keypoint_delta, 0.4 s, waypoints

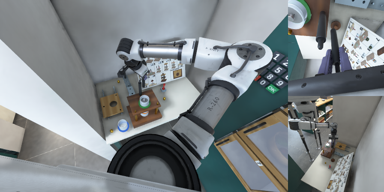R -3 450 463, 29 91 29, -69 -1 72, 17. Base. Head 9 54. Camera 1449, 0 81 59, 100 0 0

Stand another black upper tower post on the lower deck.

R557478422490501504516502481 B500500500
